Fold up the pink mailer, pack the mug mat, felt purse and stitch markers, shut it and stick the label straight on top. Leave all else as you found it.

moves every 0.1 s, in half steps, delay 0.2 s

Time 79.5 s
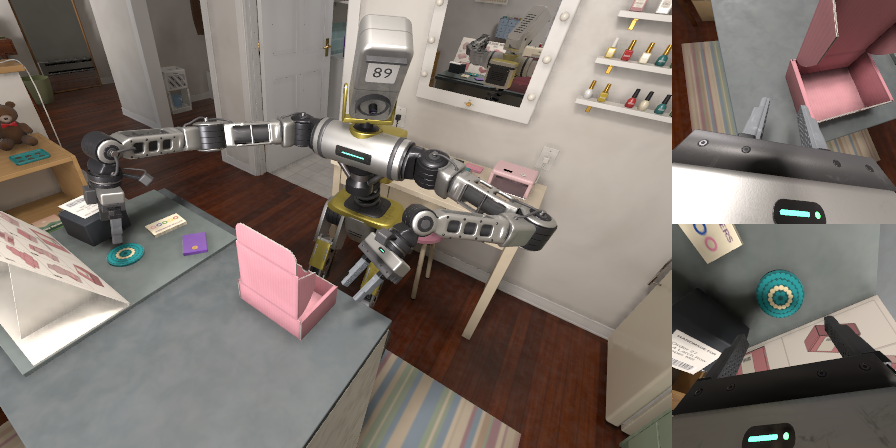C537 R370646414485598486567500425106e416606481 L521643373437569464450500587040e626614403

R502568504
R500548502500500498500
R502524500
R502508500
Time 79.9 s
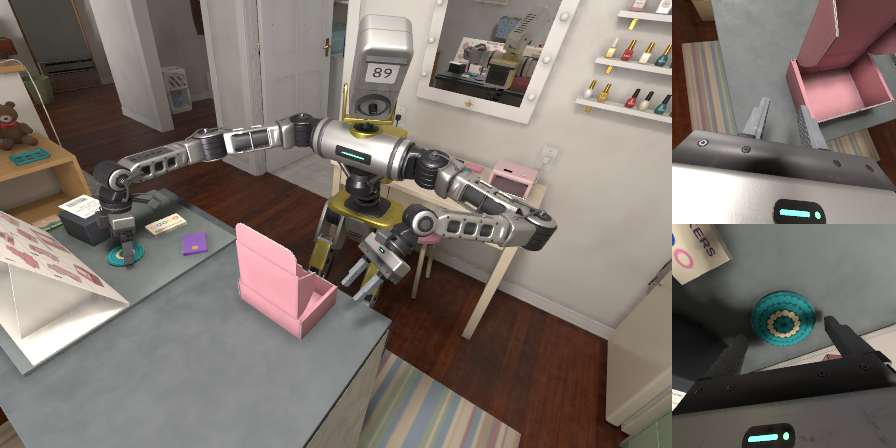C537 R370664415486598488567500425106e415614483 L521643372438569464450500587040e626614403

hold
hold
R500502500500500500497
hold
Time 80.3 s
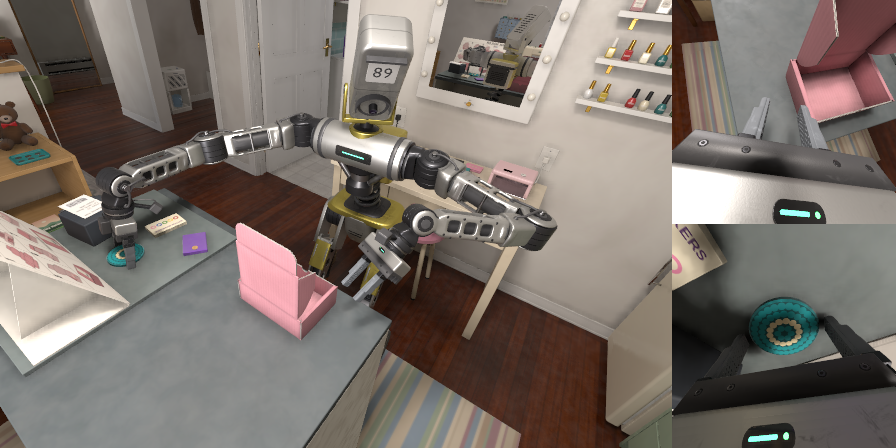C537 R371667415487598488567500426106e415616483 L521643372437569464450500587040e626614403

R500502500500500500497
hold
R500502500500500500497
hold
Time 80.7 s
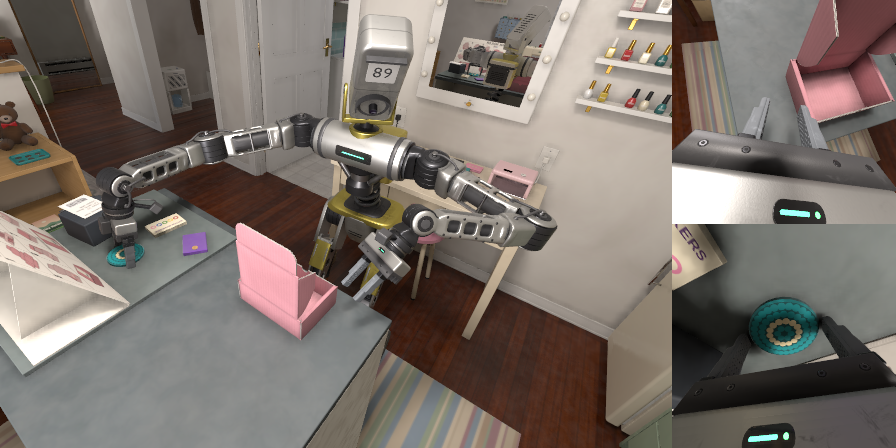C537 R371667415487598488567500426100e415616483 L521643372438569464450500587040e626614403

R500502500500500500497
hold
R500502500500500500497
hold
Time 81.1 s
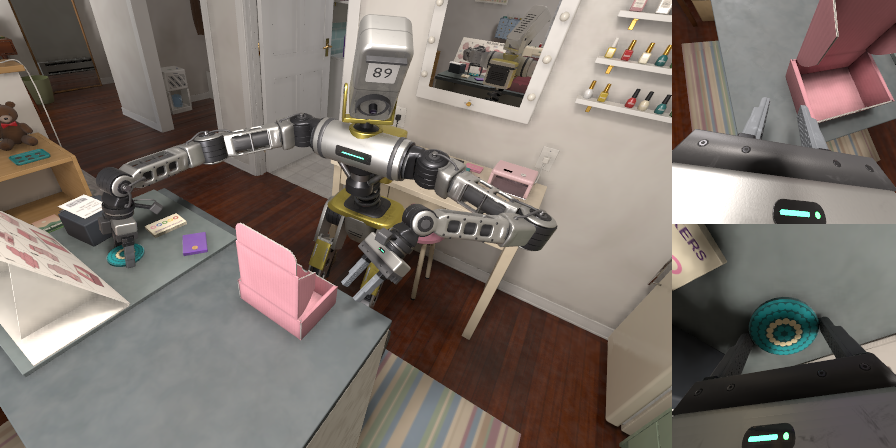C537 R371667415487598488567500426095e415616483 L521643372438569464450500587040e626614403

R500502500500500500497
hold
R500502500500500500497
hold
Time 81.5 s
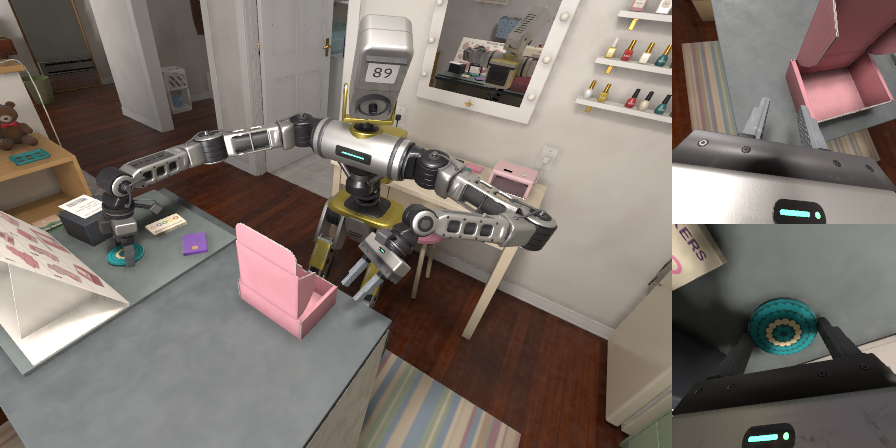C537 R371667415487598488567500426089e415616483 L521643372437569464450500587040e626614403

R500478500
R500434500500500500496
R510406500500498500509
R532412501
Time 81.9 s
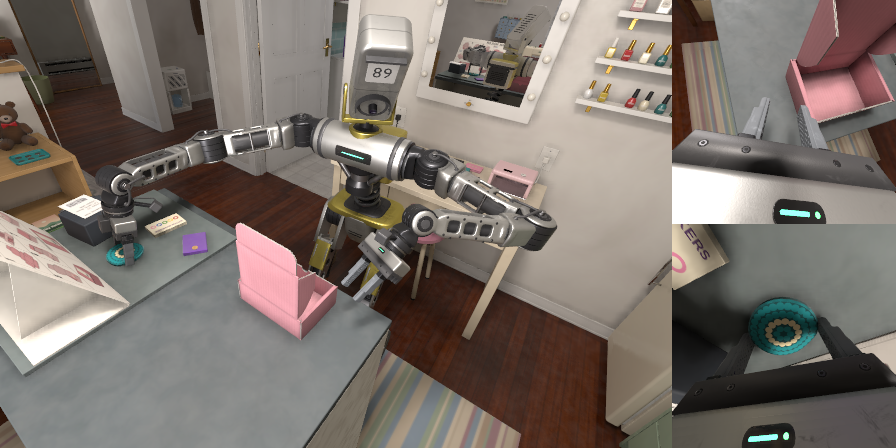C537 R371664415487598488567500426089e415615483 L521643372438569464450500587040e626614403

R562440502502496498500
R596468504500492498500
R622486505500490500500
R634494507500490500500
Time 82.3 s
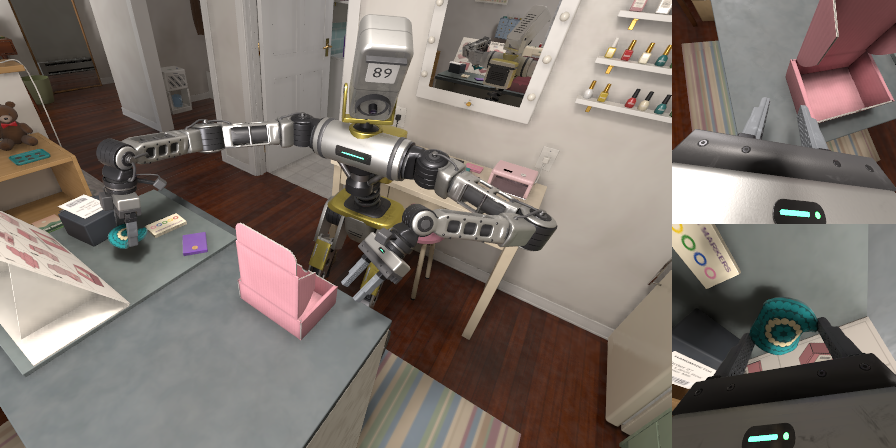C537 R380647415487598488569500427089e414608486 L521643372438569464450500587040e626614403

R638496505502490498500
R638496505502490498500
R638496505500490498500
R640496505500490498500
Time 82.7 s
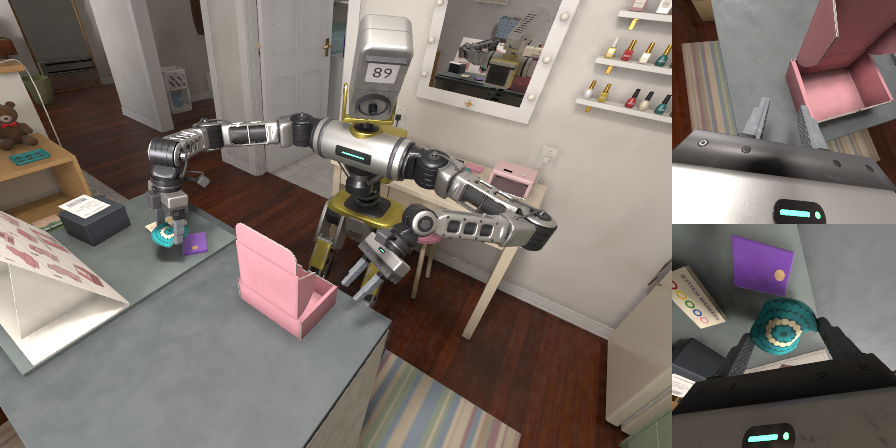C537 R408646416487598487574501433089e411610493 L521643372438569464450500587040e626614403

R640496505500490498500
R640496503500490498500e518488453
R636496497500492498500e526472443 Le500500500
R633498483502492498500e537474429
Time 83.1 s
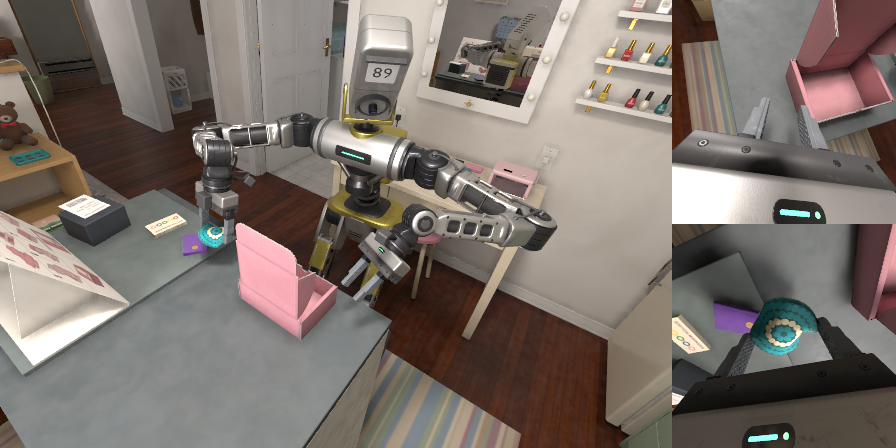C537 R438645418489598486579500438089e413611488 L521643372438569464450500587040e626614403

R627498461e553468414
R618500437e568468407
R605500422
R593504414
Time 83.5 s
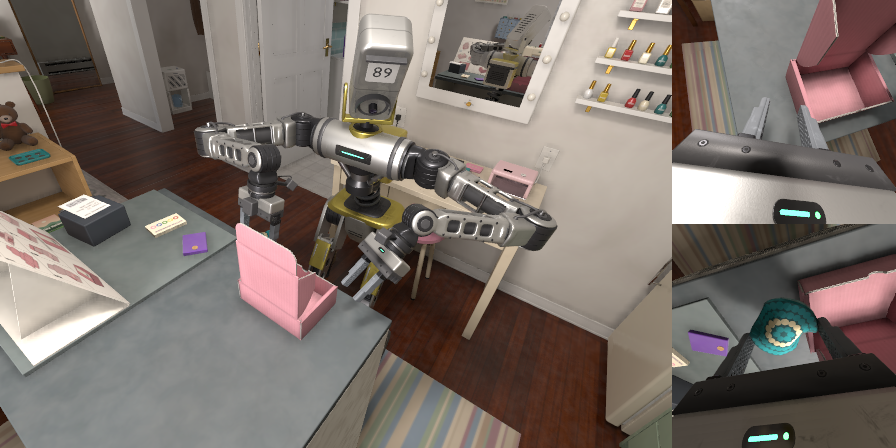C537 R466644412490599486581500442089e421605473 L521643372438569464450500587040e626614403

R568504407498498500500
R534508403
R509510416
R498506452
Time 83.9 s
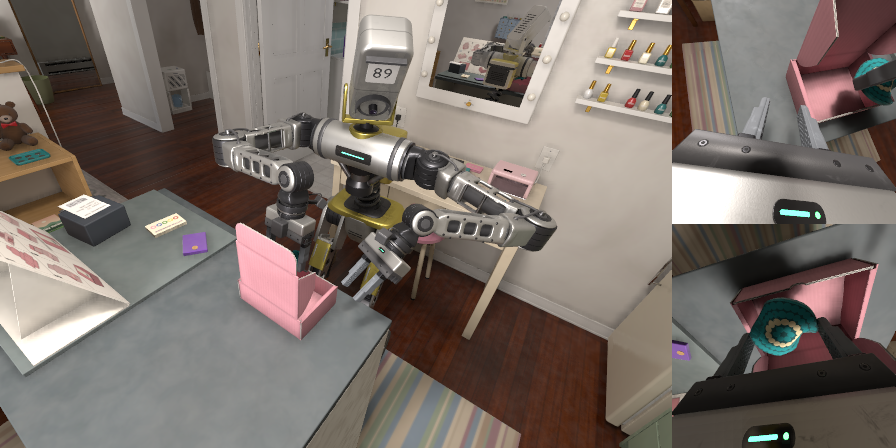C537 R483645393490599487582501442089e439602455 L521643372438569464450500587040e626614403

R497502482
hold
hold
hold
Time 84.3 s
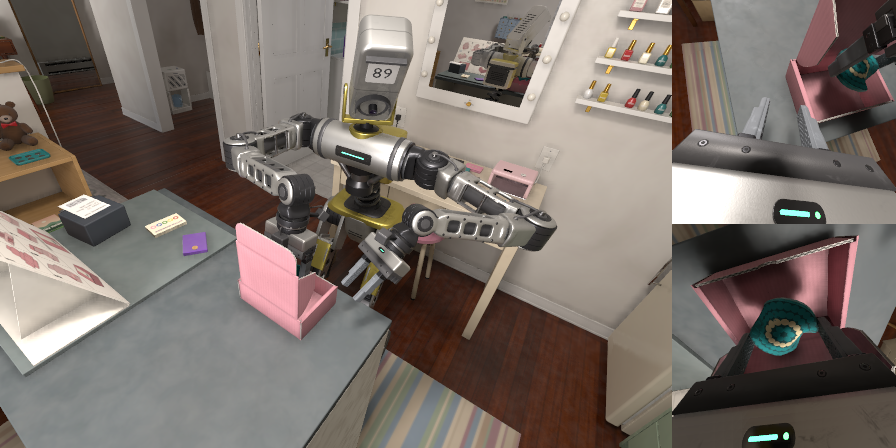C537 R484646384490598486582500442089e447602450 L521643373438569464450500587040e626614403

hold
R498534500
R498566500
R498578500
R500568500
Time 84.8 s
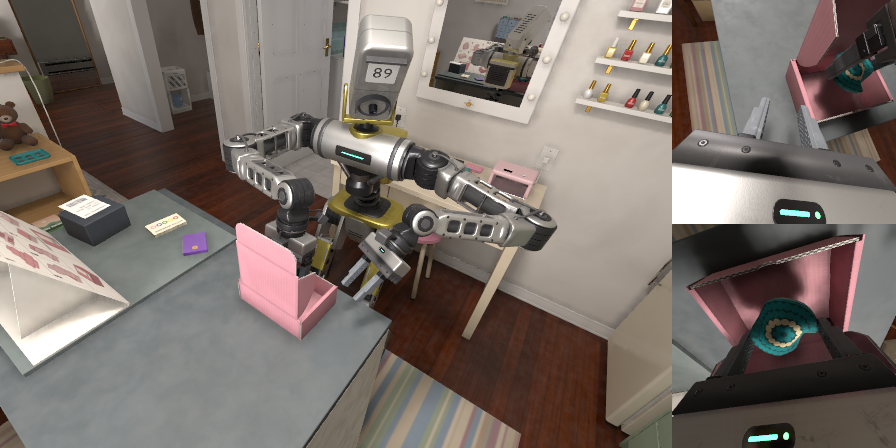C537 R483651385490598486582500442089e447603450 L521643373437569464450500587040e626614403

R500554500
R500540500
R498532500
R498528500
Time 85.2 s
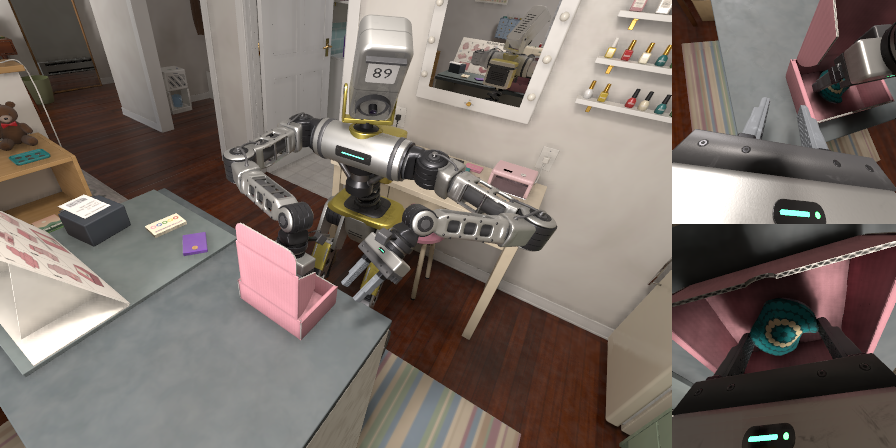C537 R483664384490598486582500442089e446611450 L521643372438569464450500587040e626614403

R500518500
hold
hold
hold
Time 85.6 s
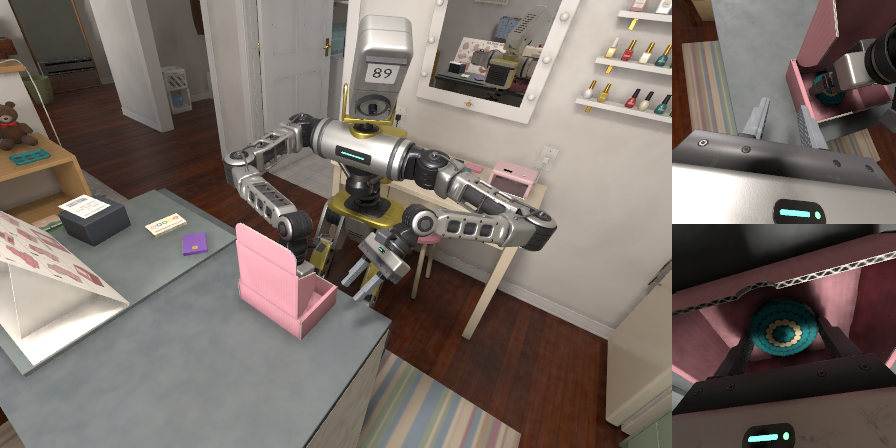C537 R483669384490598486582500442089e446613451 L521643372438569464450500587040e626614403

R500500500500500500518
hold
hold
hold
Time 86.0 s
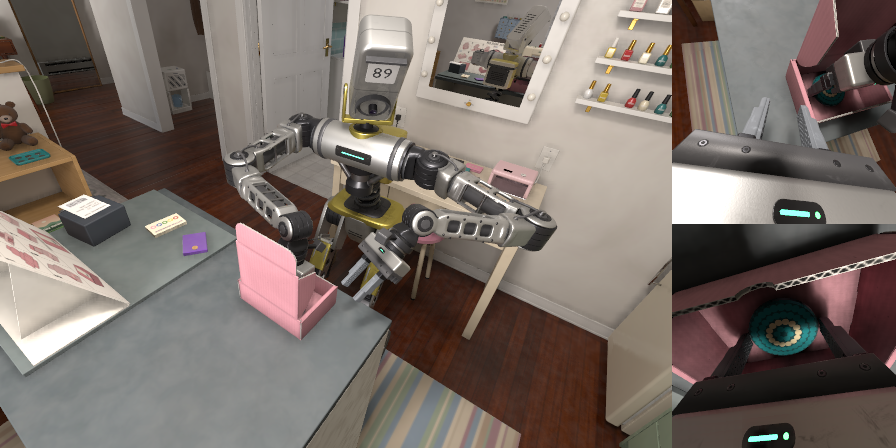C537 R483669384490598486582500442106e446614450 L521643372438569464450500587040e626614403

R500474502
R502428504
R503406526506500496500
R504420564518500487500
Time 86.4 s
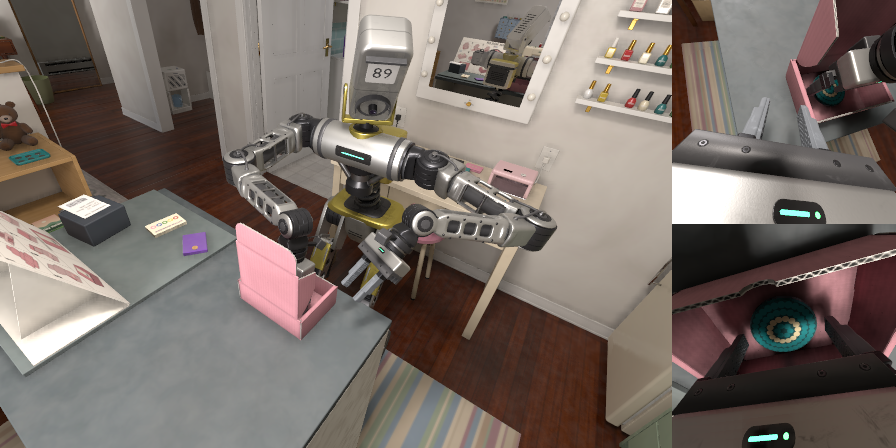C537 R483665385490598486582500442107e446613451 L521643372438569464450500587040e626615403

R489448588521500485500
R460470594518500487500
R430484593512500492500
R405492586
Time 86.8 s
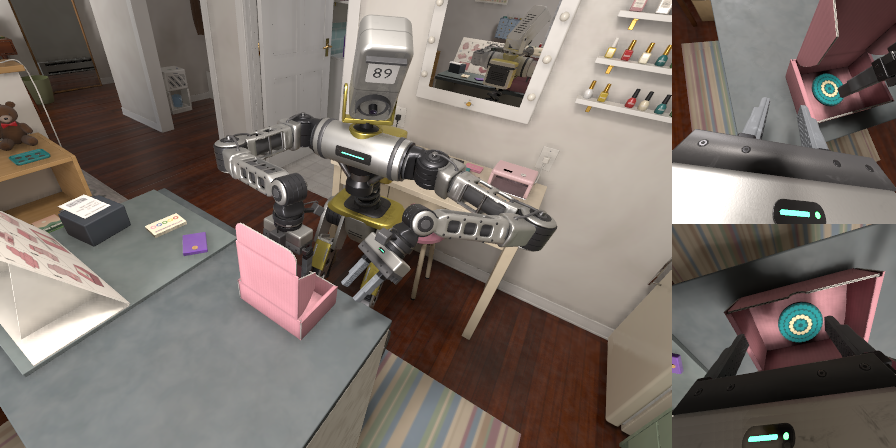C537 R482650398498600496582500442107e440605454 L521643372437569464450500587040e626614403

R393498578502506500500
R387504568502512500500
R380508555502522500500
R376512543502534500500
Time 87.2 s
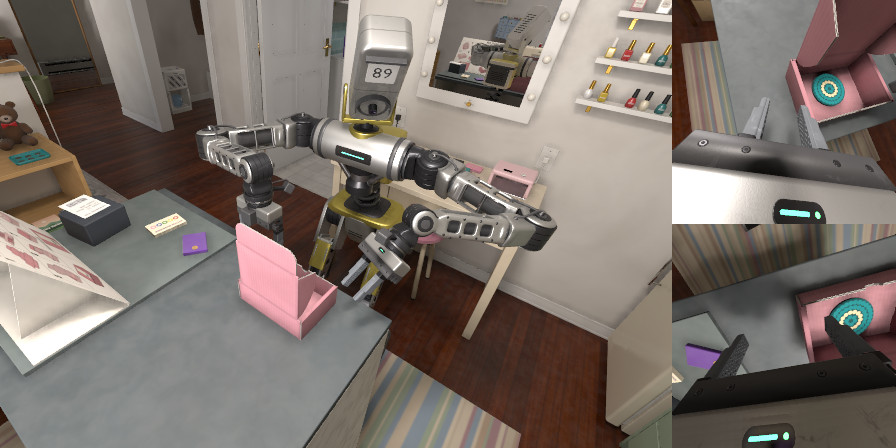C537 R462648416500600499580499440107e422606471 L521643372437569464450500587040e626614403

R373514533502544500500
R373514529502546500500
R373514529500546502500
R377514529500546502500
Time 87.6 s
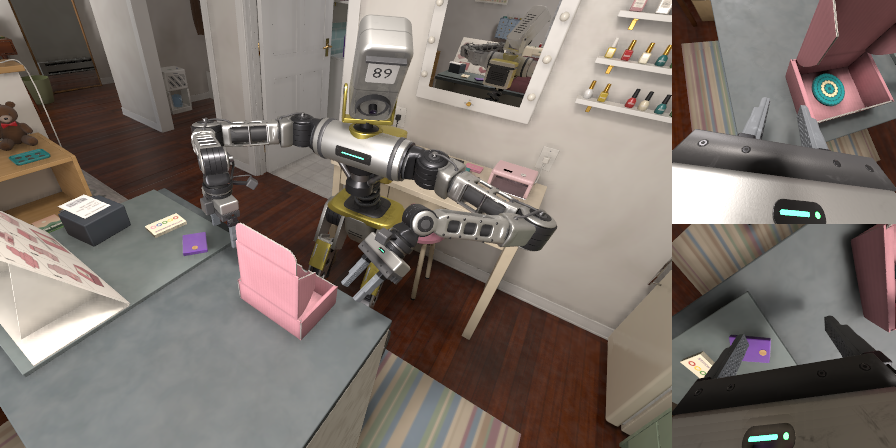C537 R435650425501600500561499421107e412609490 L521643372437569464450500587040e626614403

R405510522500536502500
R450504510500518502500
R484500503
R498500500500500500500
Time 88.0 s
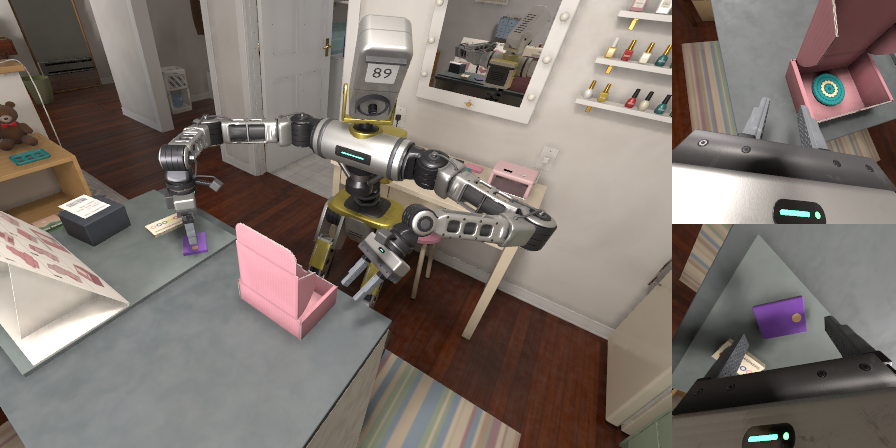C537 R412653430500600500536500407107e409610501 L521643373438569464450500587040e626614403

hold
hold
R506538502500502500500
R508572506500506500500
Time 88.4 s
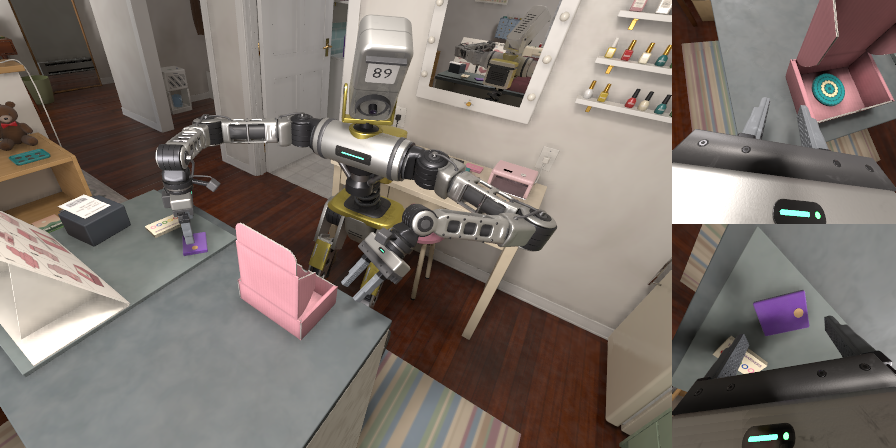C537 R412653430500600500536500407107e409610501 L521643372438569464450500587040e626614403

R504574506
R502550502
R502524500
hold
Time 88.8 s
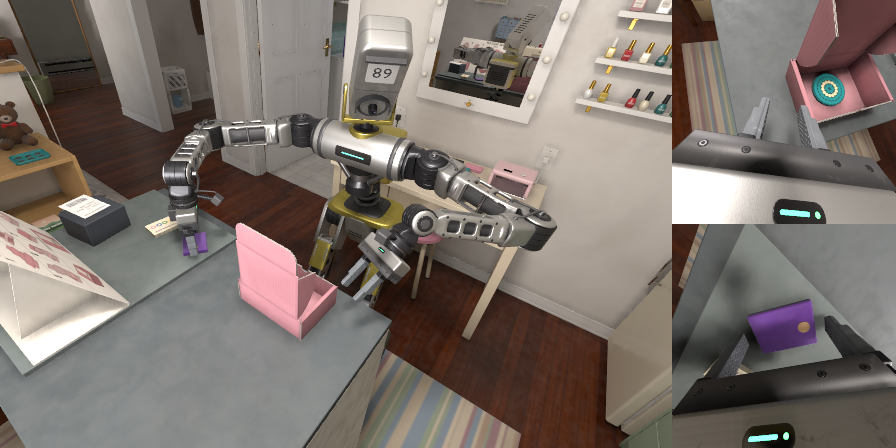C537 R413665431500600500533500406107e409614503 L521643372438569464450500587040e626615403

R500500500
hold
R500500500500500500475
hold
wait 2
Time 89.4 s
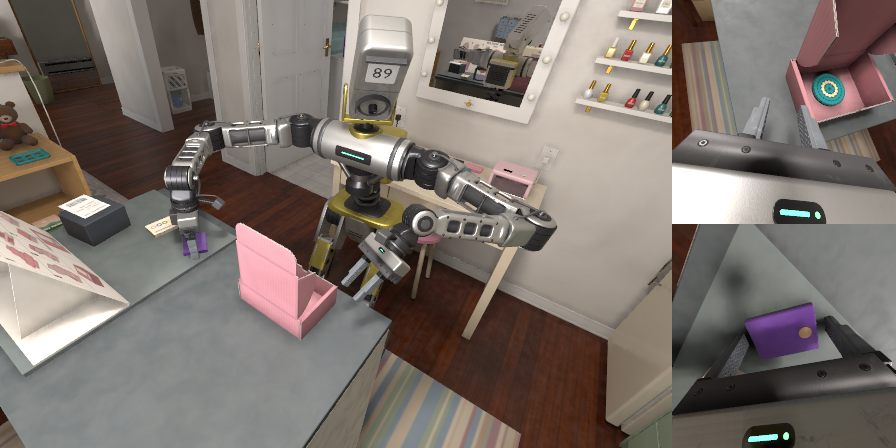C537 R413667431500600500533500406092e409615503 L521643372438569464450500587040e626614403

R500492500
R504458500500500500497
R512424498500496500500
R544426488500482500500
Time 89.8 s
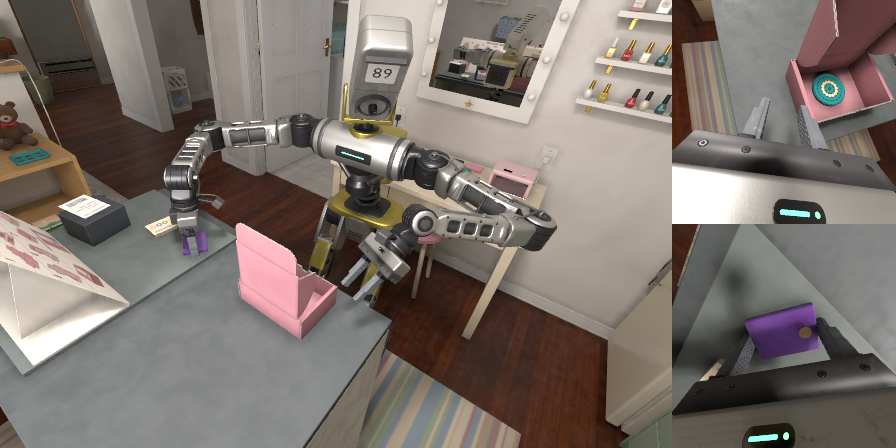C537 R413666431500600500533500406085e409615503 L521643372438569464450500587040e626614403

R577448479500470500500
R605472472500460500500
R623484469500452500500e518488437
R629490469500450500500
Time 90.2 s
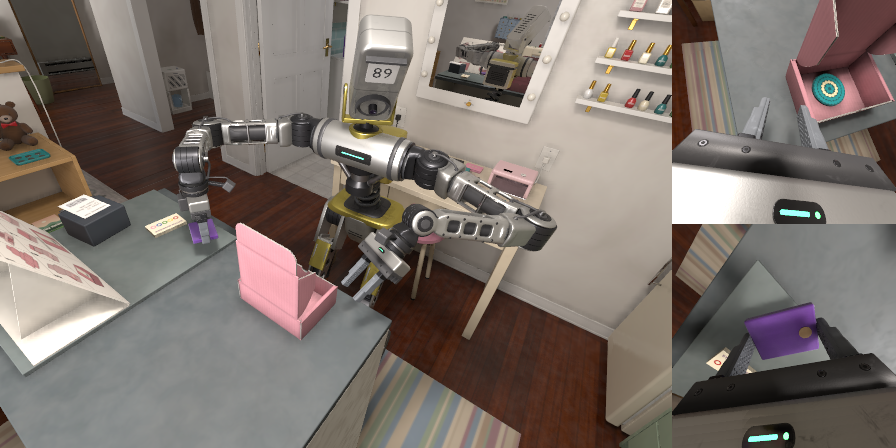C537 R424652428500600500547500412085e409611499 L521643372438569464450500587040e626614403

R629492467500452500500
R624494457500460500500
R620494445500472500500
R614496434500486498500
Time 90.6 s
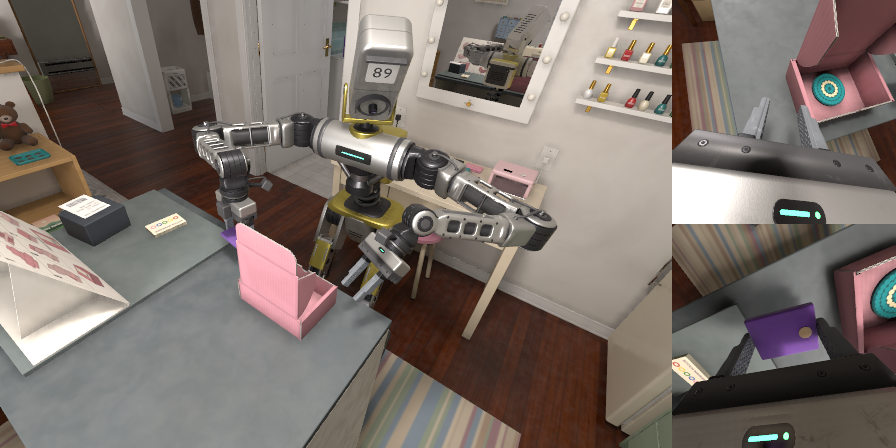C537 R452650421500600500575500434085e415609484 L521643372438569464450500587040e626614403

R607498426500494498500
R593502418
R577506413
R544510406
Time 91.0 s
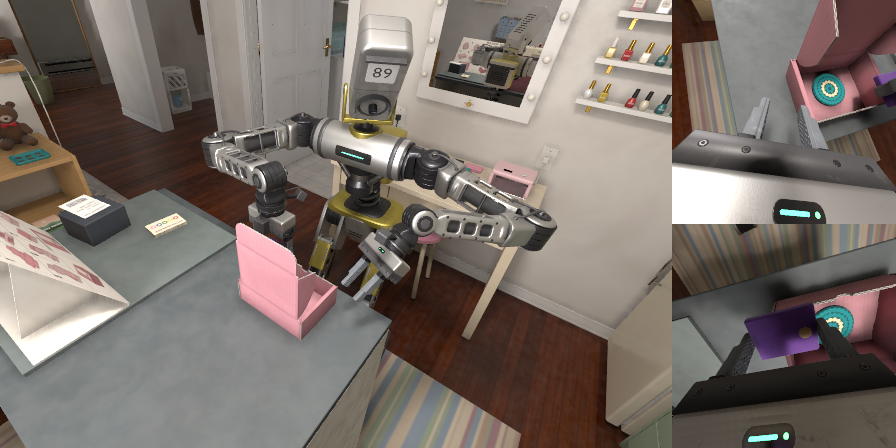C537 R476649406500600500582500443085e429608463 L521643372438569464450500587040e626614403

R516510407
R500508438
R497504474
hold
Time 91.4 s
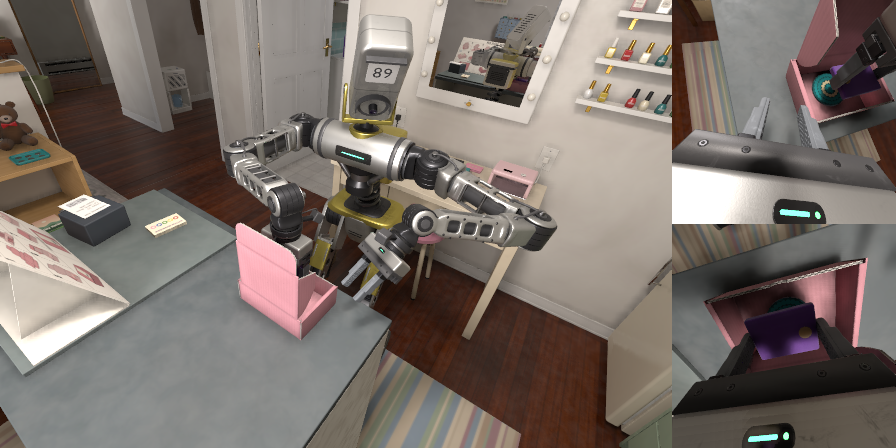C537 R485651387500600501582500442085e447606450 L521643372438569464450500587040e626614403

hold
hold
hold
R500540500
R500576502
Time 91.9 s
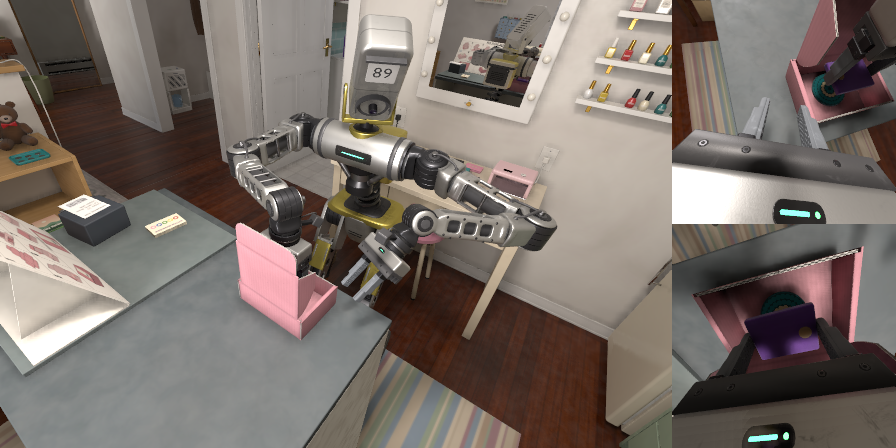C537 R484651386500600500582500442085e450606449 L521643372438569464450500587040e626614403

R500578502
R500552502
R500526502
R500510500
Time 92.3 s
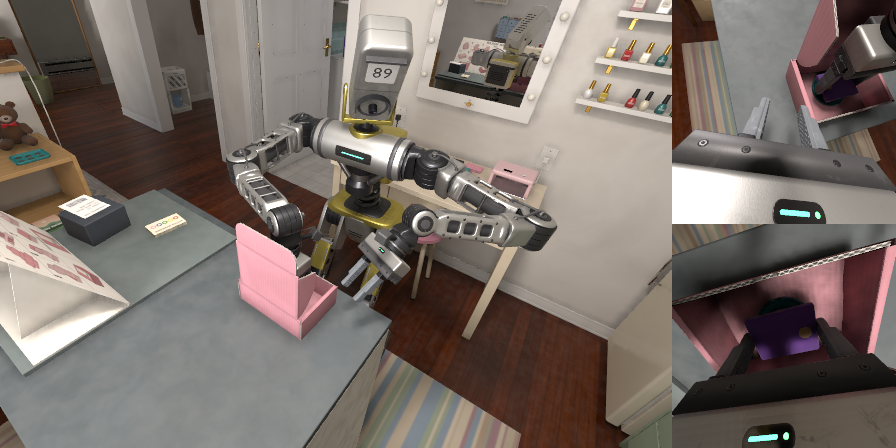C537 R484663386500600500582500442085e449612449 L521643372438569464450500587040e626614403

hold
hold
R500498500500500500512
hold
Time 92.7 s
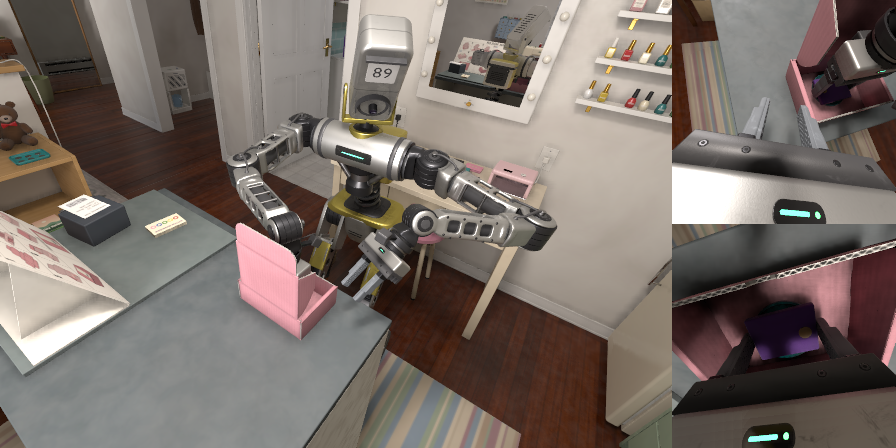C537 R484667386500600500582500442085e449614449 L521643372438569464450500587040e626614403

hold
hold
R500492502
R502454506
R503418518
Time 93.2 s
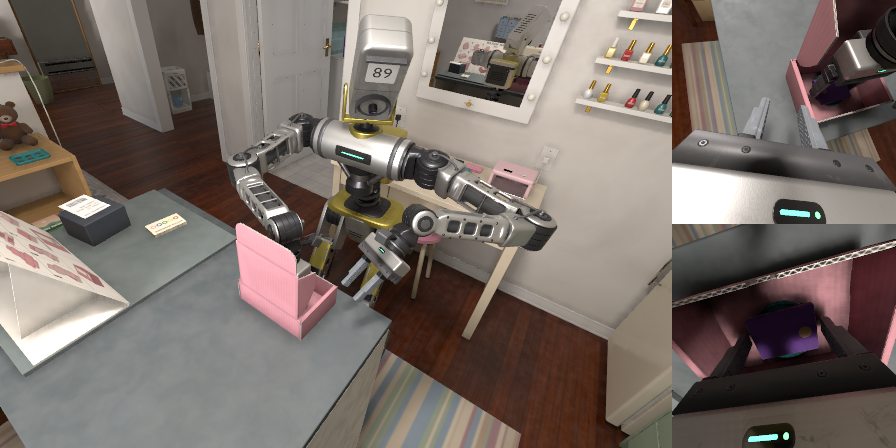C537 R484667386500600500582500442097e449614449 L521643372438569464450500587040e626614403

R498418552
R489442584
R458468594
R427482589
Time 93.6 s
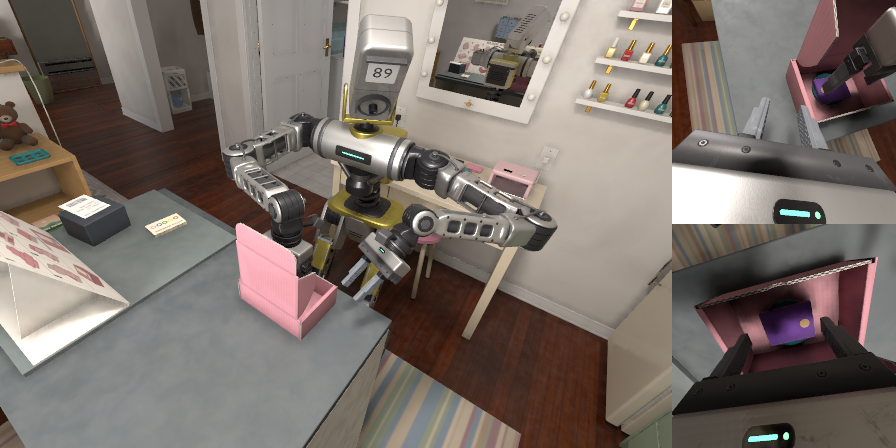C537 R485653391500600499582500442097e445608451 L521643372437569464450500587040e626614403

R405492584
R395498580
R387502572502502500500
R382504567
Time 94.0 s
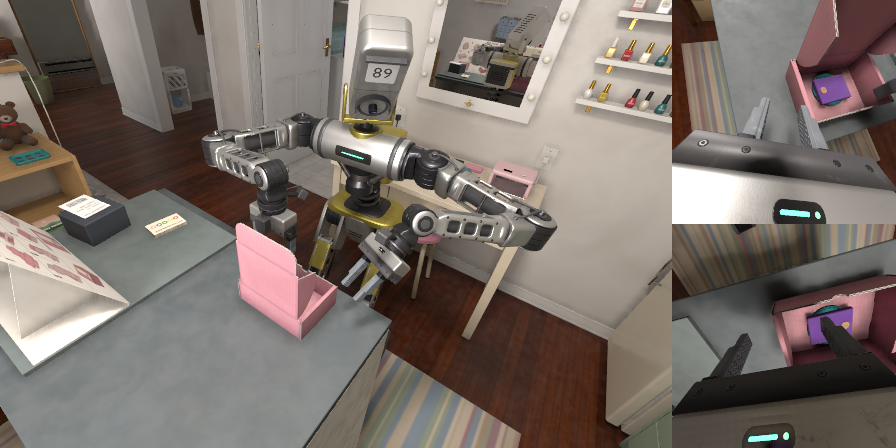C537 R471648410500600499582499442097e427607466 L521643372437569464450500587040e626614403

R380508559502504500500
R378510553
R378510549502504502500
R376510549500504502500
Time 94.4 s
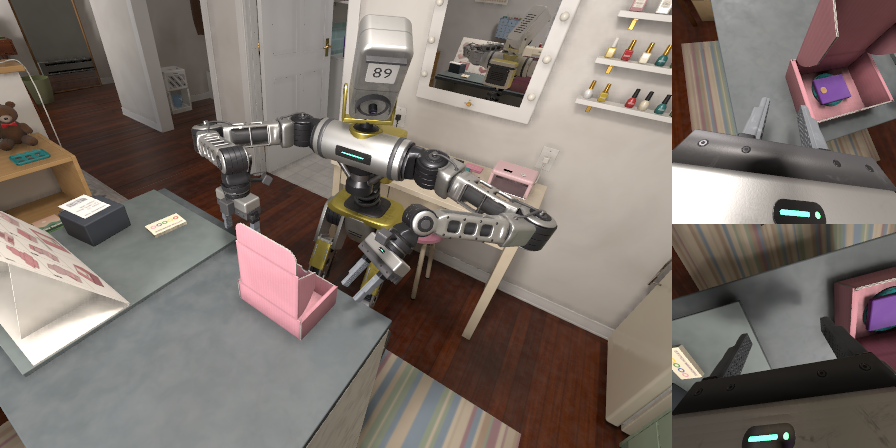C537 R446649425500600499581499441097e413609487 L521643372437569464450500587040e626614403

R376510549500504500500
R376508549500504500500
R378508549500504500500
R380510549500504502500
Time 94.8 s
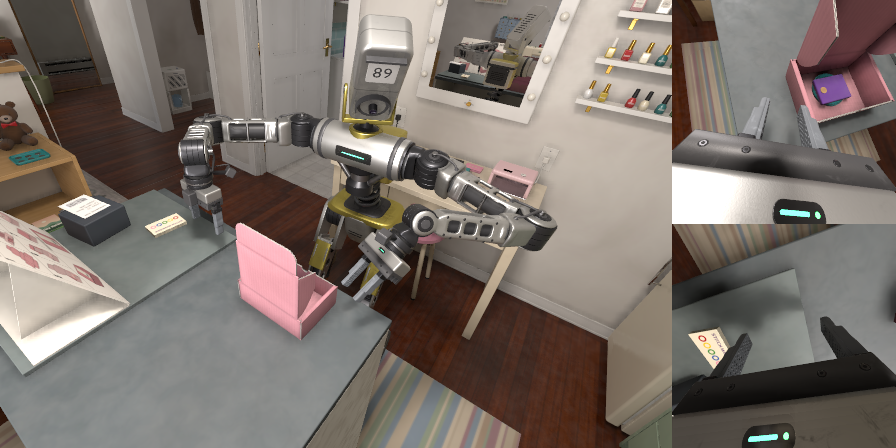C537 R420651435500600499579499439097e408610505 L521643372437569464450500587040e626614403

R380510547502504502500
R390508542502504502500e499492522
R431504527
R472500511
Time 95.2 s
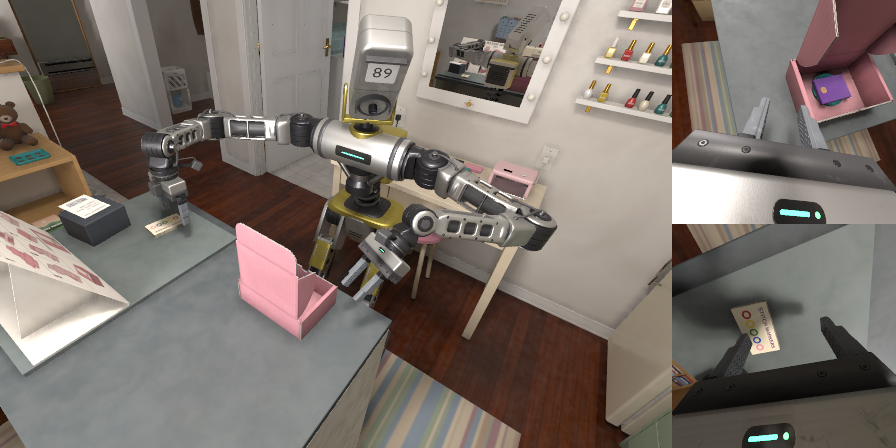C537 R394653446500600500577500436097e407610515 L521643373437569464450500587040e626614403

R494500500
hold
hold
hold
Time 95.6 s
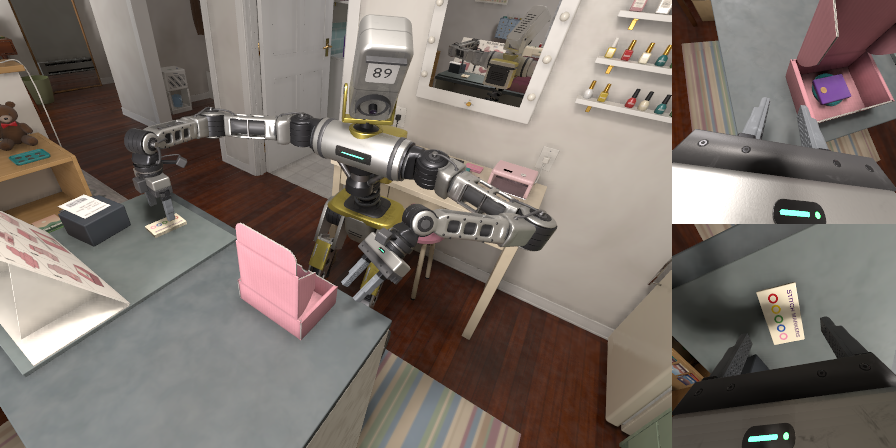C537 R384653449500600500577500436097e407609517 L521643372438569464450500587040e626614403

hold
R502536502498500500485
R504568506
R502570506500500498500
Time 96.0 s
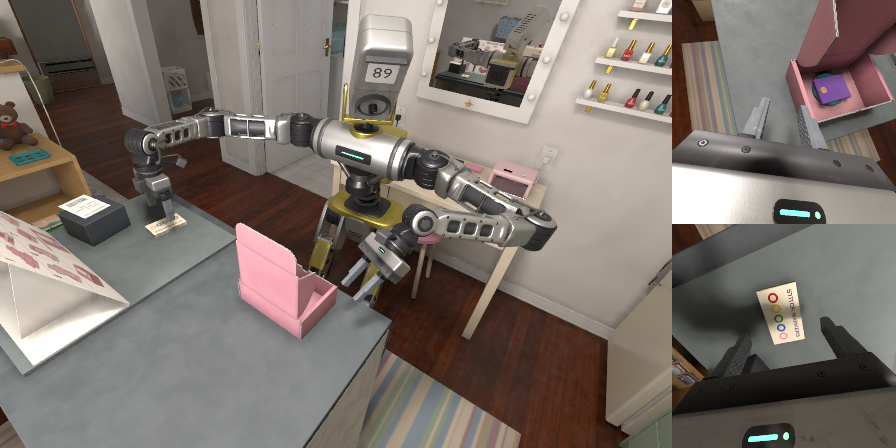C537 R384654449499600500577500436096e407609517 L521643372438569464450500587040e626614403

R500546502
R500524500
hold
hold
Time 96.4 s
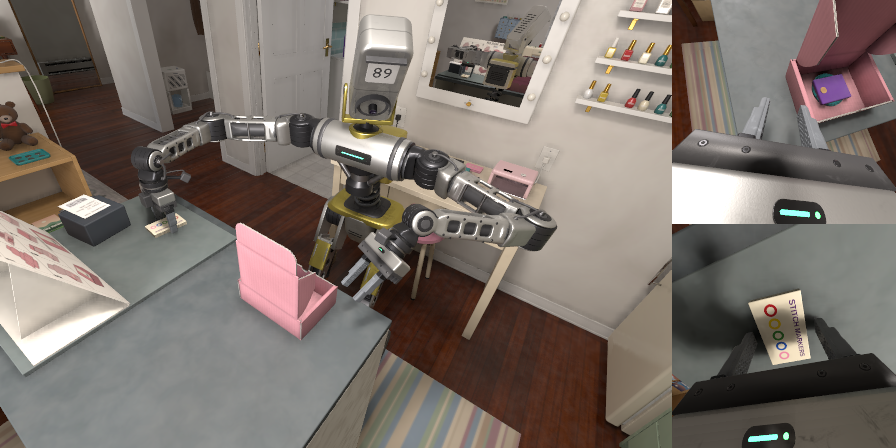C537 R385667450500600500577499436082e408613519 L521643372438569464450500587040e626614403

hold
R500500500500500500475
hold
hold
hold
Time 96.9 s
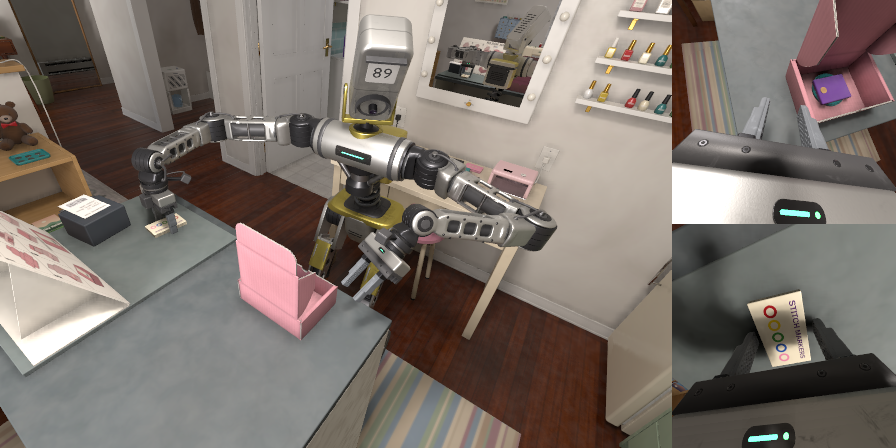C537 R385667450500600500577499436061e408613519 L521643372438569464450500587040e626614403

R502476500
R506436498
R528420489
R563438474500498500500
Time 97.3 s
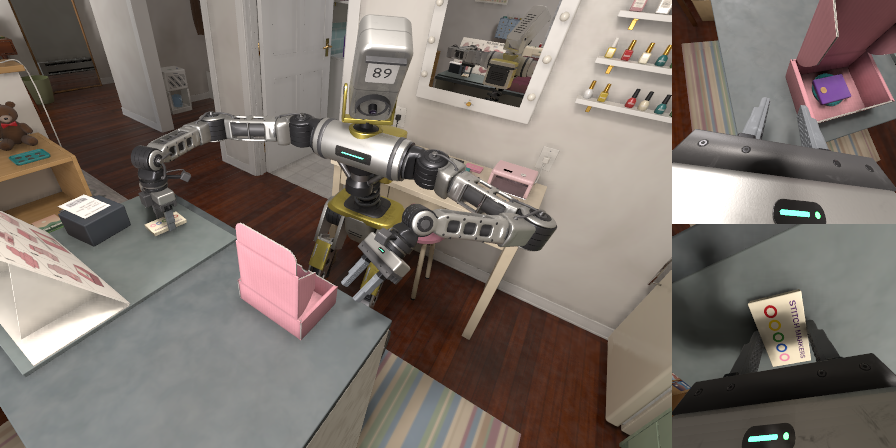C537 R385663450500600500577499436059e408613519 L521643372438569464450500587040e626614403

R593466460500496500500
R614484452500496500500
R626492449500496500500
R628494449e504494442
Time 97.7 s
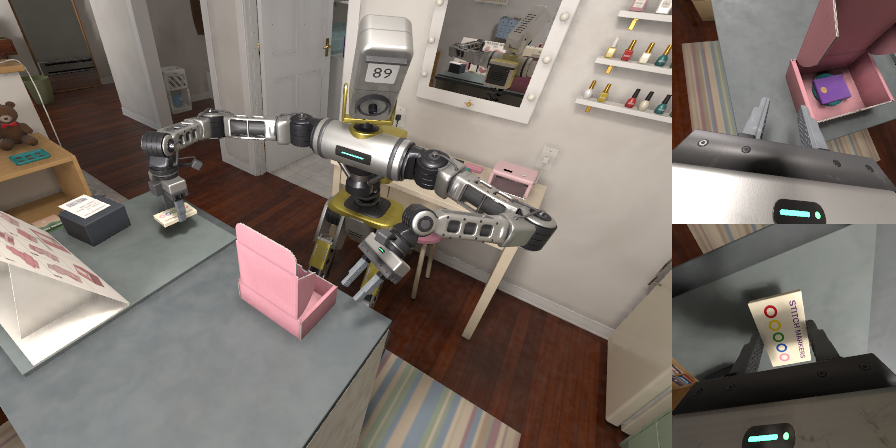C537 R400652444500600499578500437059e407610516 L521643372438569464450500587040e626614403

R626494449500496498500
R628494447500496498500
R628494447500496500500
R626494447500496500500
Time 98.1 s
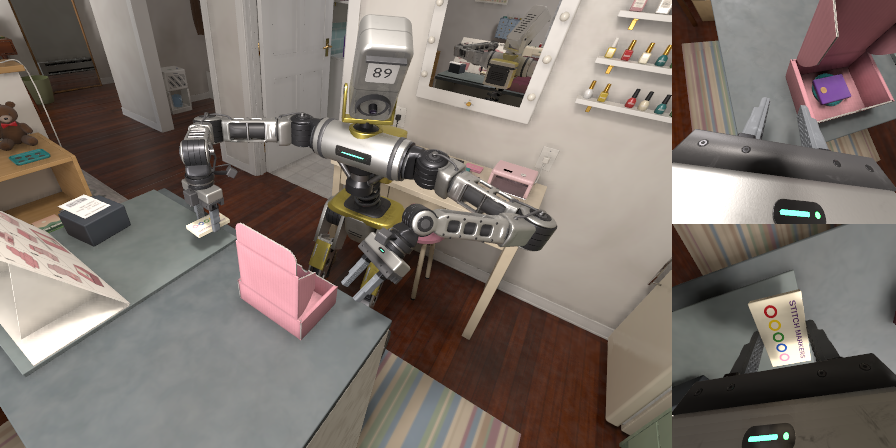C537 R427651433500600499579500439059e408609504 L521643372438569464450500587040e626614403

R626496445
R622496441500498498500
R618496433
R613498426
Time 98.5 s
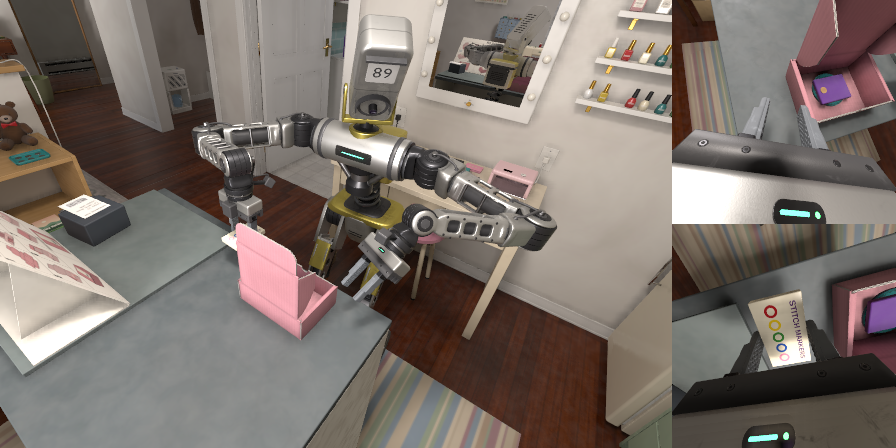C537 R455649421500600500581500441059e415609483 L521643372438569464450500587040e626614403

R605502418
R593502412
R566506407
R532510403
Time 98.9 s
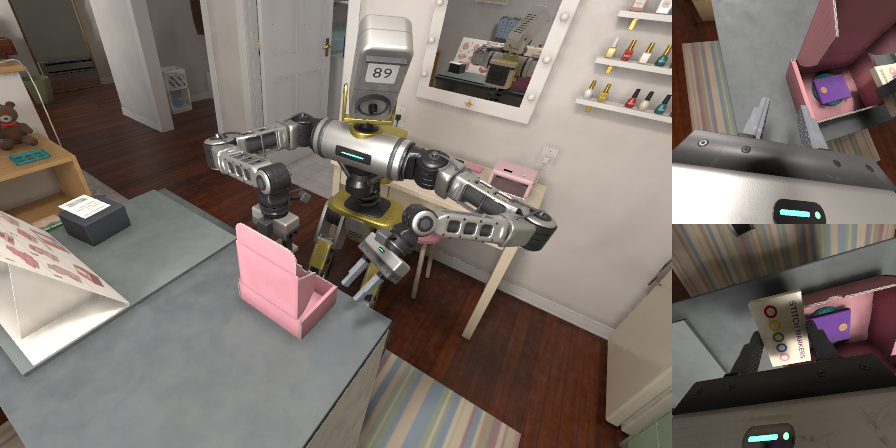C537 R478649405500600500581500441059e431608462 L521643372438569464450500587040e626614403

R507510420
R498506456
R495502484
hold
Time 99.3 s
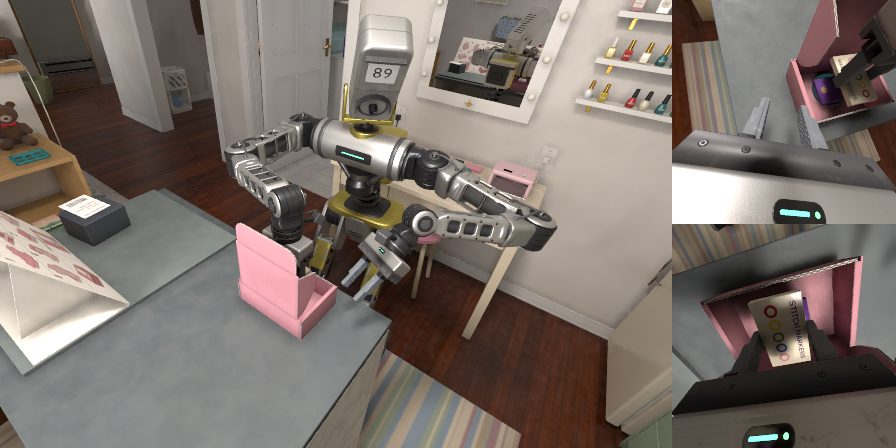C537 R485651387500600500581500441059e448606449 L521643372438569464450500587040e626614403

hold
hold
hold
R500530500500498500500
R500560500
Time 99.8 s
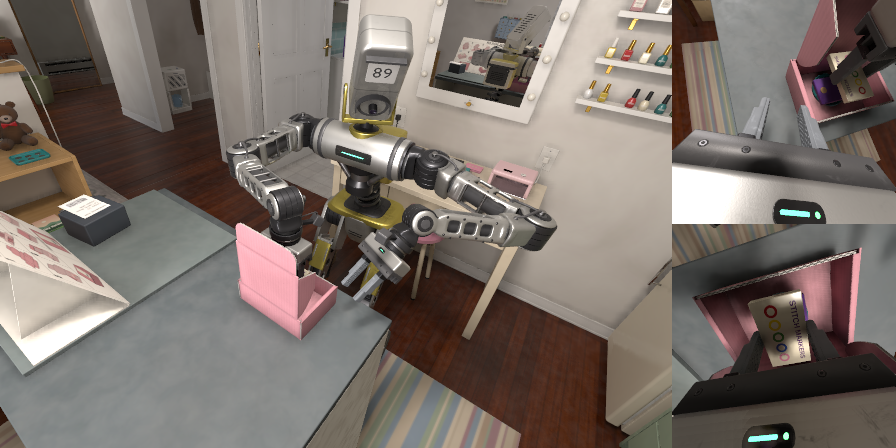C537 R485651386500600500581500441059e450606449 L521643372438569464450500587040e626614403

R500560502500498500500
R500540500
R500520500
hold
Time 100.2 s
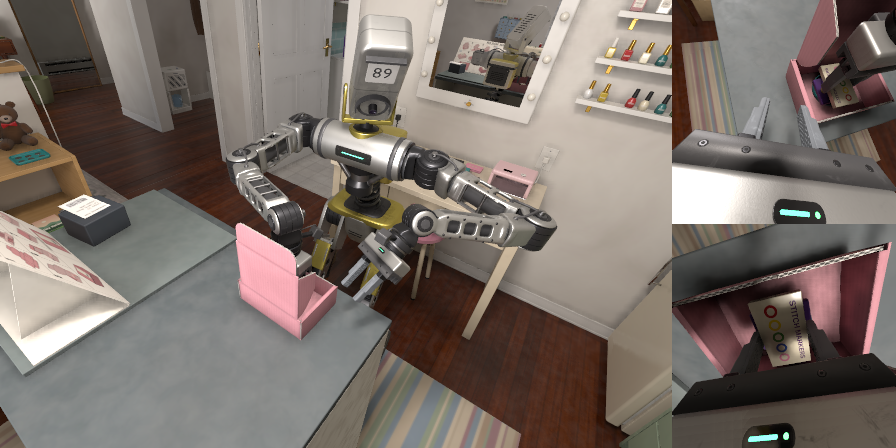C537 R485661386500600500582500443059e449611449 L521643372438569464450500587040e626614403

hold
hold
R500500500500500500523
hold
hold
